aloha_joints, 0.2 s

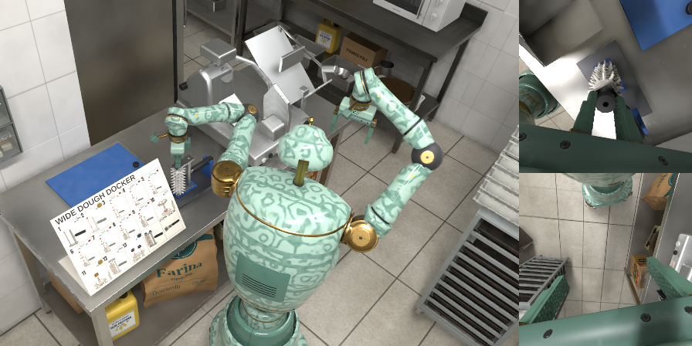R joints 158 22 -92 87 -91 141 -161, 338 -85 458, 0 0 -100, 0 100 0, 110. L joints 105 8 66 138 -65 -127 -165, 166 480 192, 0 0 -100, 88 47 0, 24. Torso joints 267. Base. Camera -979 -215 1498, 67 22 -71, 40 -91 11
[1.838, 0.135, 1.157, 2.403, -1.139, -2.221, -2.879, 0.22, 2.754, 0.392, -1.602, 1.523, -1.587, 2.470, -2.808, 1.00, 0.267, 0.000, 0.000, 0.000]

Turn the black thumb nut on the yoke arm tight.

[1.835, 0.135, 1.153, 2.406, -1.139, -2.217, -2.875, 0.32, 2.754, 0.392, -1.601, 1.524, -1.587, 2.469, -2.807, 1.00, 0.267, 0.000, 0.000, 0.000]
